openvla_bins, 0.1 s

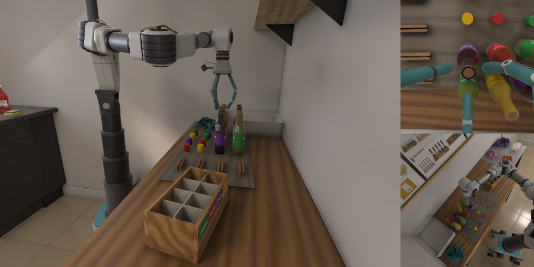R 95 -126 1003, -1 95 31, 63 -23 74, 49, tips 0 -31 200, 27 15 199, -27 16 200. Base. Camera 427, 1 -95 -30

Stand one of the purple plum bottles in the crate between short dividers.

129 137 131 128 128 128 57 128 129 128 128 128 128 129 128 128 128 128 128
